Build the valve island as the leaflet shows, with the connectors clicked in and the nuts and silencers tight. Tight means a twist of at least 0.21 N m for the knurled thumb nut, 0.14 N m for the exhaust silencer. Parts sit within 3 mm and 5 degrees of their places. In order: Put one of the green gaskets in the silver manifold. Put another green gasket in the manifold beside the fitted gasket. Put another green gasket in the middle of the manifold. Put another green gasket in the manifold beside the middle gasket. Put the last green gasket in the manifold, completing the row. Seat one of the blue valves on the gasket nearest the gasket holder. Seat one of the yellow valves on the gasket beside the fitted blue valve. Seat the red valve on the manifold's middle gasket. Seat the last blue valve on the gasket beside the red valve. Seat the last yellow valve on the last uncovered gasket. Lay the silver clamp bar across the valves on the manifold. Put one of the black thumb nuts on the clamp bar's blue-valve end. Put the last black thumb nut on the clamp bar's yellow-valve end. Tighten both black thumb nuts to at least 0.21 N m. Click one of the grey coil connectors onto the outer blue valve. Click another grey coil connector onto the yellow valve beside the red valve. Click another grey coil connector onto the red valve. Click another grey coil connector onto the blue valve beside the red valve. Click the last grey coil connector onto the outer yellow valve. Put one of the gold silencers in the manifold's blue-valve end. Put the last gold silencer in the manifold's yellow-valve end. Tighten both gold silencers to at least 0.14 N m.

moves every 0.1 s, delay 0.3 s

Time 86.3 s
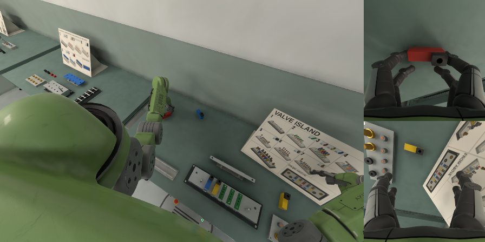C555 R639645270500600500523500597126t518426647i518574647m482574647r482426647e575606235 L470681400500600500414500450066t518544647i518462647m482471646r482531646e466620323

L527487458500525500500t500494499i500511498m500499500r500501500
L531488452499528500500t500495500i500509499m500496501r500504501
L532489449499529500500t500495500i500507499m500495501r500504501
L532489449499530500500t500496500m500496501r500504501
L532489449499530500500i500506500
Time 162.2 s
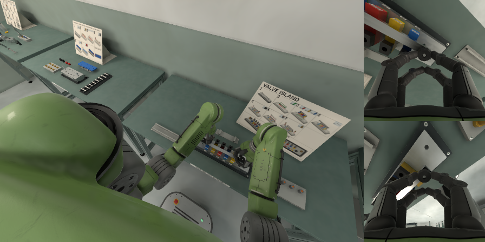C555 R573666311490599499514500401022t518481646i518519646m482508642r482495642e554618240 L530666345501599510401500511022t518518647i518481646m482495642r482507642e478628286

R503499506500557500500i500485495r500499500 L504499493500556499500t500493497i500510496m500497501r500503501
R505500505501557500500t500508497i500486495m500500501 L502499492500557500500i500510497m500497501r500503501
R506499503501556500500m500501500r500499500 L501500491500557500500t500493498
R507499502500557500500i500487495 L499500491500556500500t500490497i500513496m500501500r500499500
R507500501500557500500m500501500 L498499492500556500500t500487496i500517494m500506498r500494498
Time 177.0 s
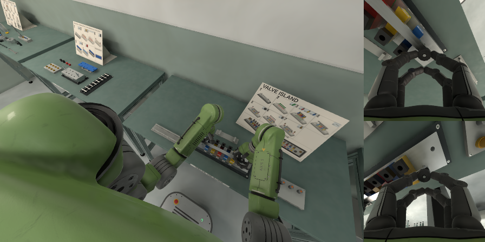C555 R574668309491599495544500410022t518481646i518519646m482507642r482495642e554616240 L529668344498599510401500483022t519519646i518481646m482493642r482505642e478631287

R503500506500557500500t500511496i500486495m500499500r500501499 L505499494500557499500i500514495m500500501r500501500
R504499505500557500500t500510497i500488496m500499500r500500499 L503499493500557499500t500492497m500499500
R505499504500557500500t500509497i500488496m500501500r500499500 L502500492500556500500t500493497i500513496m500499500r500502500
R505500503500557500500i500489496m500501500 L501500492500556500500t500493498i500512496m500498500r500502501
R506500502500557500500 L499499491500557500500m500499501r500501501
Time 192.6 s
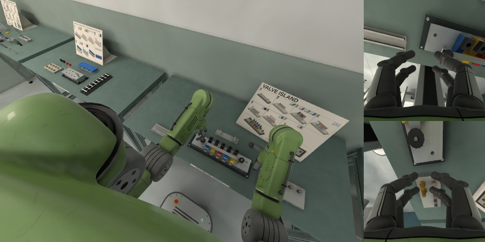C555 R598664300508599490559504581024t518481646i518521646m482519646r482482646e559624241 L514661346492599490597506476038t518527647i518473647m482473647r482527647e476609289

R559512473502475503500 L450505532506447501500
R559512473502476503500 L450505532505448501500
R557512475503477502500 L454504530505452500500
R552512477503479501500 L459504527504457500500
R538512483502484500500 L469505520503468500500
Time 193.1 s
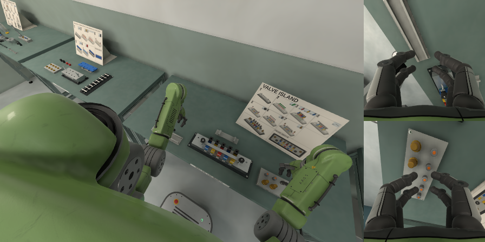C555 R629671287503600496519504598026t518479646i518521647m482521647r482479647e570624240 L488664364497600495577505564038t518527647i518473647m482473647r482527647e469616294

R524511489501489500500 L480505512502480500500
R511507494 L490503505502490500500
Re500485499
Re497486499
hold
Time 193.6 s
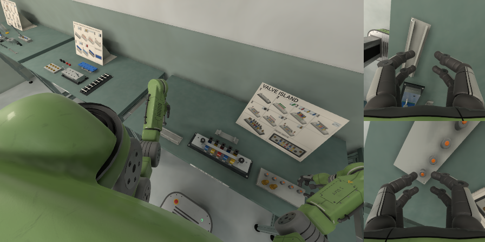C555 R651677277499600500486500599026t518479646i518521647m482521647r482479647e584622240 L470667376500600499521501598038t518527647i518473647m482473647r482527647e465621301

R499500500
R499505500
R498511501501500499500
R498513500
R498511499
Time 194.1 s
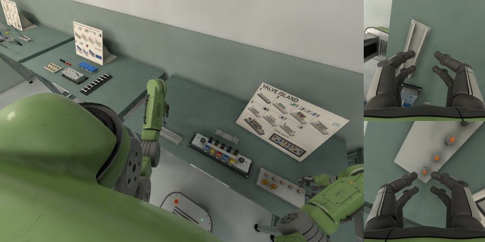C555 R652678277500600500485500599026t518479646i518521647m482521647r482479647e585621240 L470667376500600500518500598038t518527647i518473647m482473647r482527647e465621301

R499505499
hold
hold
R500499499t500502500i500498500m500497500r500502500
Rt500507500i500492500m500495500r500508500
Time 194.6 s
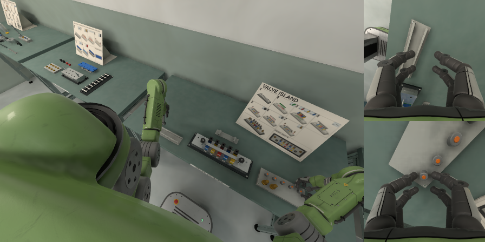C555 R652683277501600500485500599026t518479646i518521647m482521647r482479647e584623240 L470667376499600500518500598038t518527647i518473647m482473647r482527647e465621301

Rt500507500i500490500m500495500r500505500
Ri500495500m500494500r500505500
Rt501500500i500499500m500494500r500505500
Rt500503499i500495498m500496499r500504499
Rt500505498i500491497m500495497r500506497
Ri500492497
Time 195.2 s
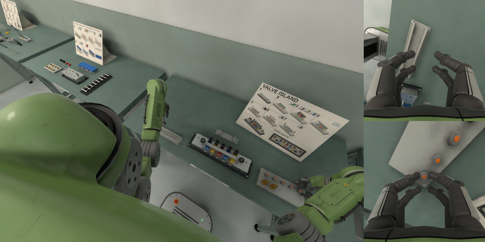C555 R652683277501600500485500599015t518485647i518516647m482514647r482485647e584623240 L470667376499600500518500598038t518527647i518473647m482473647r482527647e465621301

Rt500507498i500492497m500497498r500504498
R499493499r500502500
R498486500t500506498m500499500
R495477502
R489472506
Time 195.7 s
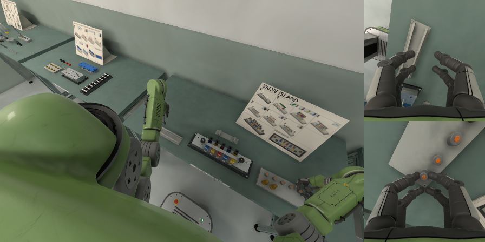C555 R652683277501600500485500599013t519485647i518515647m482508644r482492644e584623240 L470667376499600500518500598038t518527647i518473647m482473647r482527647e465621301

R477476513
R465484520
R456489526
R451489530
R449489531 L499499500
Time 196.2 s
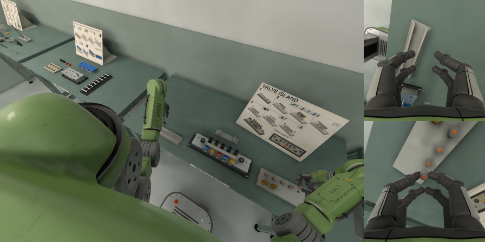C555 R645672281501600501485499599013t519485647i518515647m482508644r482492644e581621240 L470667376499600500518500598038t518527647i518473647m482473647r482527647e465621301

R449490531
R449490531
R449489531
R449490530
R449489531
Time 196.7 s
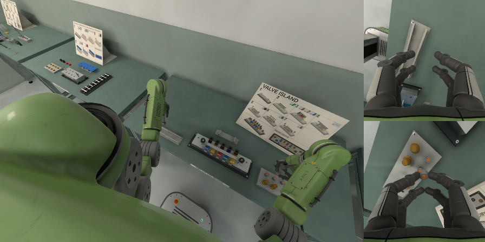C555 R621667297502600500485500599013t519485647i518515647m482508644r482492644e569623241 L470667376499600500518500598038t518527647i518473647m482473647r482527647e465621301

R449490531
R450491531
R450494530
R449496530
R450497530
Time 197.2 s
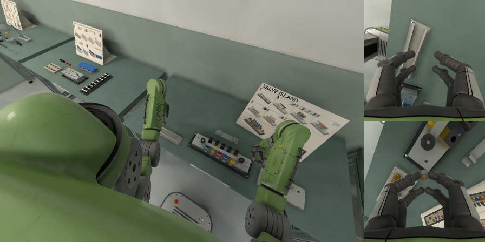C555 R594661313502600500485500599013t519485647i518515647m482508644r482492644e561622246 L470667376499600500518500598038t518527647i518473647m482473647r482527647e465621301

R450497531
R450497531
R450496530
R453496528
R458496525
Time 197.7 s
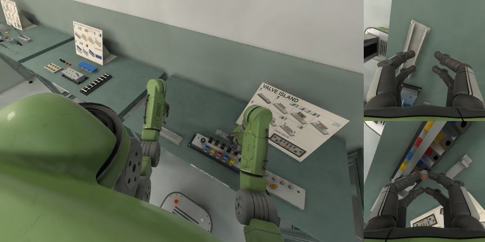C555 R568660330501600500485500599013t519485647i518515647m482508644r482492644e555621256 L470667376499600500518500598038t518527647i518473647m482473647r482527647e465621301

R470497518
R482497510
R492498504
L501499498
hold
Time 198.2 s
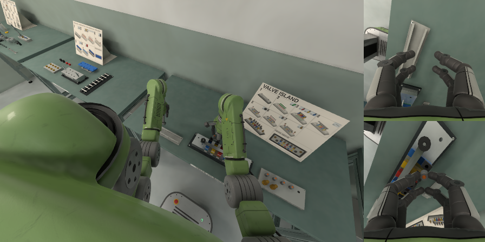C555 R548659342501600500485500599013t519485647i518515647m482508644r482492644e548618268 L470667376499600500518500598038t518527647i518473647m482473647r482527647e465621300

hold
hold
hold
R501504498
R502510498
R502513498
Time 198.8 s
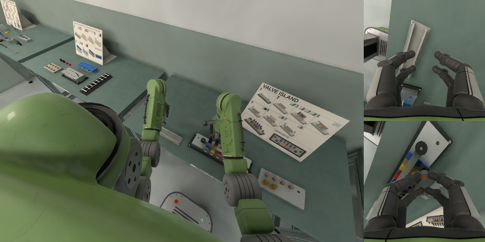C555 R546658344501600500485500599013t519485647i518515647m482508644r482492644e547618269 L470667376500600500518500598038t518527647i518473647m482473647r482527647e465621301

R501511498i501492498
R500510498
R500509499
R500505499i501492497
Ri501492497
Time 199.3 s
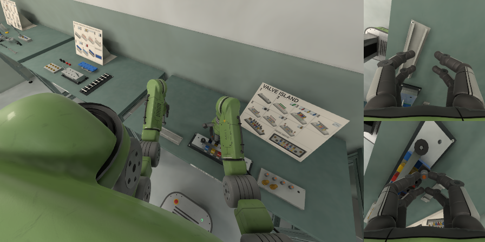C555 R546664343501600500485500599013t519485647i518515647m482508644r482492644e547620268 L470667376500600500518500598038t518527647i518473647m482473647r482527647e465621301

Ri501492497
Ri501492497
Ri501492497
Ri501492497
Rt500513495i501482493m500490496r500510496
R501500498t500522489i501469484m500478488r500522487
R501501498t500529483i501460474m500470479r500530479
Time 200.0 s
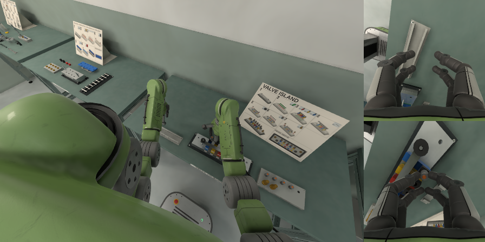C555 R546666343501600501485500599013t519486647i518515647m482508644r482492644e547621268 L470667376500600500518500598038t518527647i518473647m482473647r482527647e465621301

R501502499i501460474m500471480
R501504499i501459474m500471480r500530480
R501506499i501459474
R501508498i501459474
R501510498i501459474r500529480
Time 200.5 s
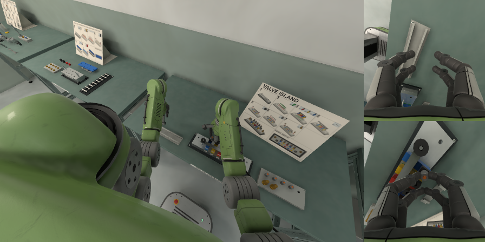C555 R547666344501600501485499599010t519488646i518514646m482505643r482495643e547621268 L470667376500600500518500598038t518527647i518473647m482473647r482527647e465621301

R501511498t499527485i501460475
Ri501460475e499497499
R501507498
R501501498499500499500
R502498499
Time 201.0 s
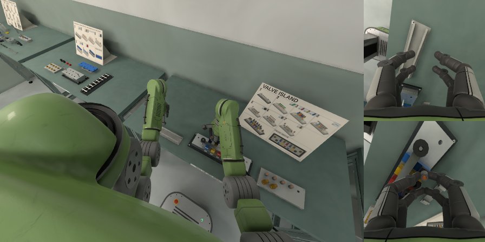C555 R547667344500600501485499599010t518487645i518513646m482505643r482495643e548622269 L470667377500600500518500598038t518527647i518473647m482473647r482527647e466621302

hold
R501499498
hold
hold
R501498499t500515494i500478490m500484492r500516492
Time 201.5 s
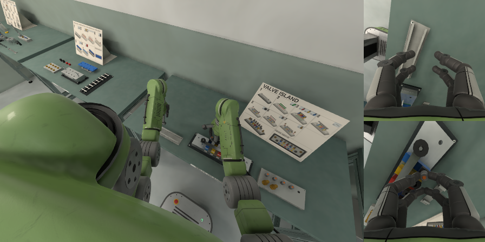C555 R546666343500600500485500599010t518487646i518513646m482505643r482495643e547620268 L470667376500600500518500598038t518527647i518473647m482473647r482527647e465621301

Rt500499500i500499500m500499500r500501500
Ri500501500m500501500r500499500
R501498498t500499499m500501499r500499499
Rt500499499i500501499m500501499r500499499
Rt500498500i500502500m500502500r500498500
Rt500494501i500505500m500509502r500491502
R501498498t500495501i500505500m500510503r500489503
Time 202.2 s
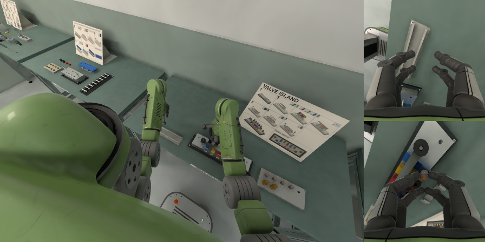C555 R547666343501600500485500599016t518484646i518516647m482507643r482493643e547620268 L470667376500600500518500598038t518527647i518473647m482473647r482527647e465621301

R503489497t500497500i500503499m500510502r500490502
R507481494i500501500m500506502r500494501
R518484488m500504501
R530493480r500498501
R542499473
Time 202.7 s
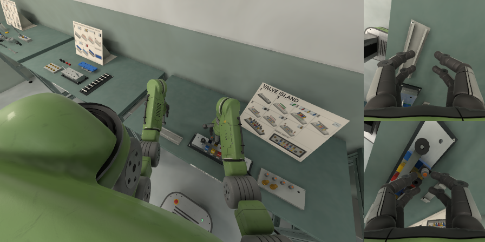C555 R547663343501600501485500599026t518479646i518521646m482518646r482482646e547620267 L470667376500600500518500598038t518527647i518473647m482473647r482527647e465621300

R550501468 L501499498500500500500
R553502466
R553502465 L500499499
R554502466
R554503466499500500500
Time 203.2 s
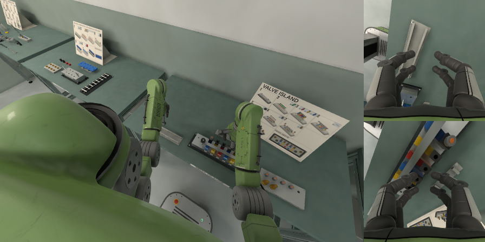C555 R566660331500600501485499599026t518479646i518521647m482520646r482479647e553621259 L470667376500600500518500598038t518527647i518473647m482473647r482527647e465621301

R554506466
R554509465
R554511465
R553513466
R553513466
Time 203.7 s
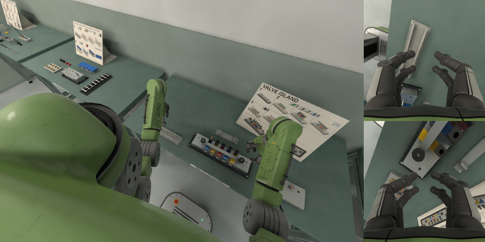C555 R594662314500600501485499599026t518479646i518521647m482520646r482479647e561623248 L470667376500600500518500598038t518527647i518473647m482473647r482527647e465621301

R553513466
R553513466
R553514466
R550514468
R544513472
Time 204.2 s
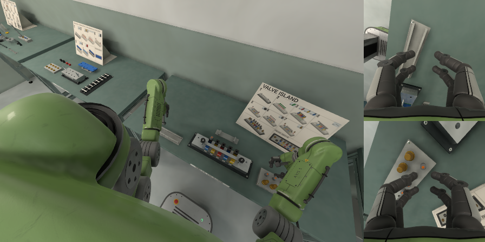C555 R621669297499600500485499599026t518479646i518521647m482520646r482479647e568625243 L470667376500600500518500598038t518527647i518473647m482473647r482527647e465621301

R532513479
R520512486
R508507494
R502502498
hold
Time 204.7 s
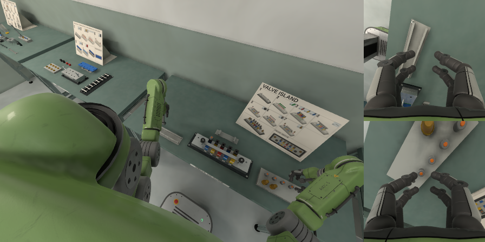C555 R643677283499600500485500599026t518479646i518521647m482520646r482479647e579625241 L469667376500600500518500598038t518527647i518473647m482473647r482527647e464621301

Re501490500
Re501490501
Re501491501
Re501493501
R499499499500499500500
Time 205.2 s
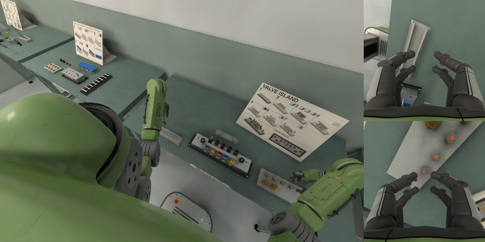C555 R644678282500600500485500599026t518479646i518521647m482520646r482479647e580625241 L470667376500600500518500598038t518527647i518473647m482473647r482527647e465621301

hold
R499502499
R497508499
R497512499
R497513499
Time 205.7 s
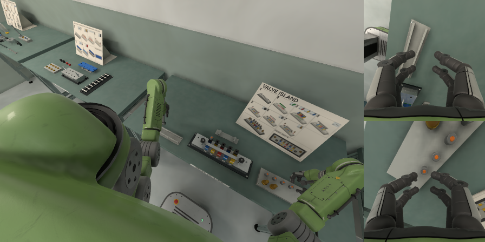C555 R644678282500600500484500599026t518479646i518521647m482520646r482479647e580624240 L470667376500600500518500598038t518527647i518473647m482473647r482527647e465621301

R499509499
Re501496501
hold
hold
hold
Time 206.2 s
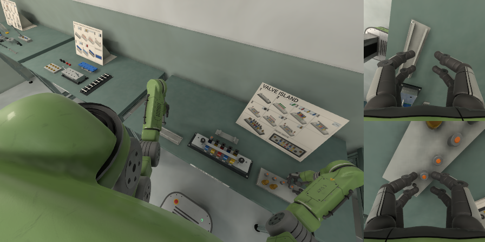C555 R643683282500600500484500599026t518479646i518521647m482520646r482479647e579626240 L470667376500600500518500598038t518527647i518473647m482473647r482527647e465621301

Rt500505500i500495500m500496500r500506500
Rt500510500
Ri500495500m500495501r500506500
Rt500504500i500495500m500495500r500506500
Rt500498500i500499500m500495500
Rt500503499i500495498m500497498r500503498
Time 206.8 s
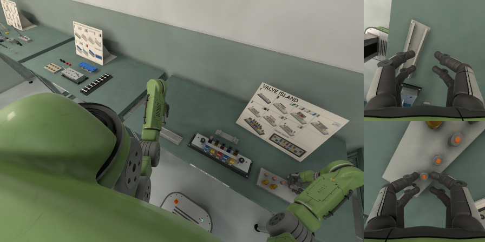C555 R643683282500600500484500599018t518484646i518518647m482518646r482483647e579626240 L470667376500600500518500598038t518527647i518473647m482473647r482527647e465621301

R500500500t500506498i500492497m500495497r500505497
Rt500507498i500493498m500496498
R500499499i500493498r500503499
R499494499
R499488500
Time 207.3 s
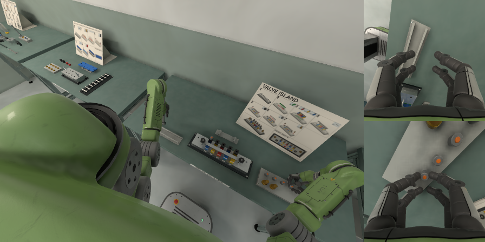C555 R643683282500600500484500599014t518486647i518516647m482511645r482490645e579625240 L470667376500600500518500598038t518527647i518473647m482473647r482527647e465621301

R497479501
R492474504
R482476510
R471482517
R461486523
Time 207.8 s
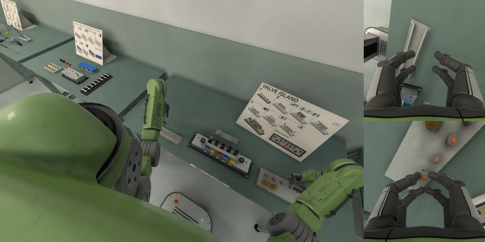C555 R643679282500600500484500599013t518487647i518516647m482509644r482493644e578624240 L469667376500600500518500598038t518527647i518473647m482473647r482527647e465621301

R455487527
R452488529
R452488530
R451488530
R452488529
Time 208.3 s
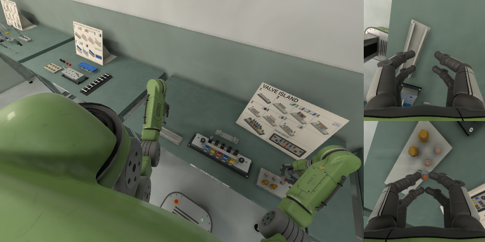C555 R628669292501600500484500599013t518487647i518516647m482509644r482493644e571623241 L470667376500600500518500598038t518527647i518473647m482473647r482527647e465621301

R452488529
R451489529
R451490530500500501500
R452492530
R452495529
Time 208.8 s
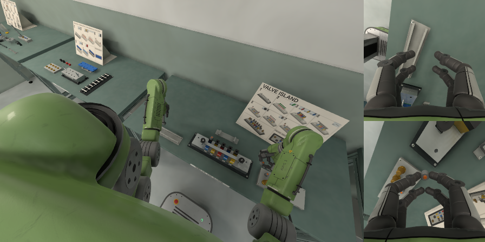C555 R603663308501600500484500599013t518487647i518516647m482509644r482493644e563623245 L470667376500600500518500598038t518527647i518473647m482473647r482527647e465621301

R452496529
R452496529
R453496529
R455496527
R461496523
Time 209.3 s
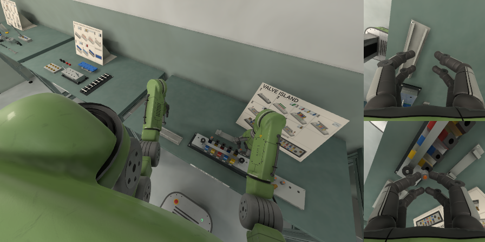C555 R577660324501600499484501599013t518487647i518516647m482509644r482493644e557621254 L470667376500600500518500598038t518527647i518473647m482473647r482527647e465621301

R472496516
R483496510
R492498504
hold
R501499498
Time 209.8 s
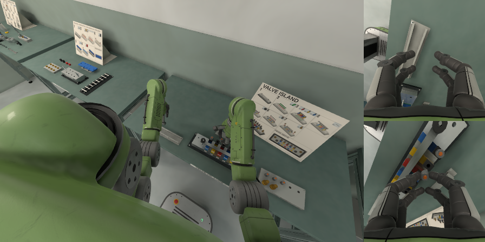C555 R556658337501600499484501599013t518487647i518516647m482509644r482493644e551619264 L470667376500600500518500598038t518527647i518473647m482473647r482527647e465621301

hold
R501500498
R501506498
R502511498
R502513499
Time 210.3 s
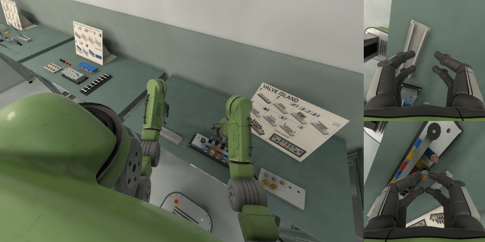C555 R554658338500600500484500599013t518487647i518516647m482509644r482493644e550619265 L470667376500600500518500598038t518527647i518473647m482473647r482527647e465621301

R502512499
R501510498
R500509498
R500505498
hold
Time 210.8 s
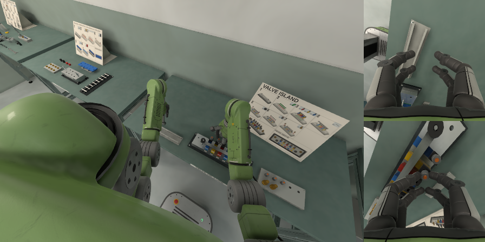C555 R555663338500600500484500599013t518487647i518516647m482509644r482493644e550622265 L470667376500600500518500598038t518527647i518473647m482473647r482527647e465621301

hold
hold
hold
hold
R501500498
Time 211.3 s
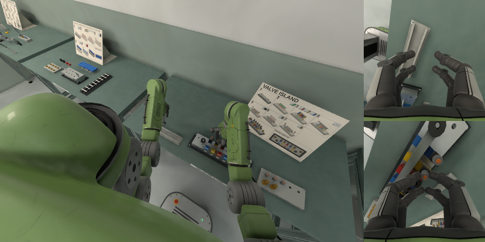C555 R555666338500600500484500599013t518487647i518516647m482509644r482493644e551623264 L470667376500600500518500598038t518527647i518473647m482473647r482527647e465621301

Re501492500
hold
hold
hold
R501500499t500507497i500489496m500496499r500504499
R501501499t500516492i500476489m500484492r500516492
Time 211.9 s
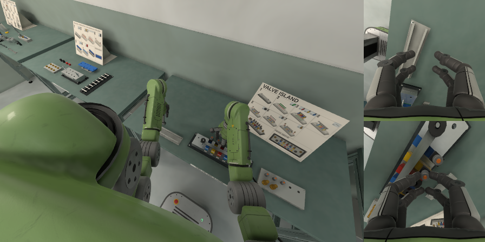C555 R555666338500600500484500599013t518487647i518516647m482509644r482493644e551622264 L470667376500600500518500598038t518527647i518473647m482473647r482527647e465621301

R501502498t500525486i500464479m500473483r500527483
R501503498t500528484i500461476m500470480r500529480
R501505499i500460475
R501507499r500529480
R502509498i500461476
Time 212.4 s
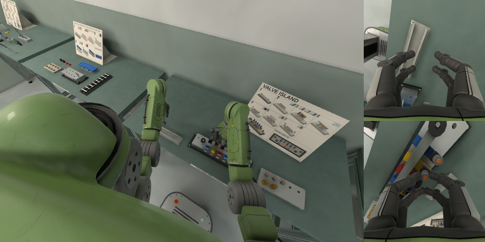C555 R555666338500600500484500599011t519489646i518515646m482506643r482496643e551622264 L470667376500600500518500598038t518527647i518473647m482473647r482527647e465621301

R502511498
hold
hold
R502504499
R502498498
